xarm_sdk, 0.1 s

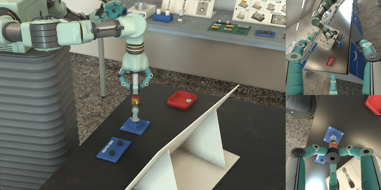R 586 -283 159, 0 0 -100, 95 -32 0, 30, tips 0 -25 132, 19 11 132, -19 11 132. L 415 154 265, 30 -94 -19, -93 -24 -27, 142, tips 0 82 147, 71 -41 147, -71 -41 147. Base. Camera 794 -1396 785, -14 86 -50, 99 16 0
right.set_servo_cartesian([586.0, -282.7, 159.0, -179.8, 0.0, 71.2])
right.set_gripper_position(178)
right.move_thumb(0.0, -24.9, 131.9)
right.move_index(19.0, 10.6, 132.0)
right.move_middle(-19.1, 10.7, 131.8)
left.set_servo_cartesian([414.7, 153.7, 265.3, -126.0, -70.8, -128.0])
left.set_gripper_position(850)
left.move_thumb(0.0, 82.0, 146.6)
left.move_index(71.1, -41.0, 146.5)
left.move_middle(-71.1, -41.0, 146.5)
base.move(0.0, 0.0, 0.0)

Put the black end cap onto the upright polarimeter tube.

right.set_servo_cartesian([587.2, -283.5, 139.1, -179.8, -0.1, 71.2])
right.set_gripper_position(91)
right.move_thumb(0.0, -19.2, 128.9)
right.move_index(10.0, 5.5, 126.4)
right.move_middle(-10.8, 6.8, 127.4)
left.set_servo_cartesian([415.0, 153.6, 265.2, -126.0, -70.8, -127.9])
base.move(0.0, 0.1, 0.0)
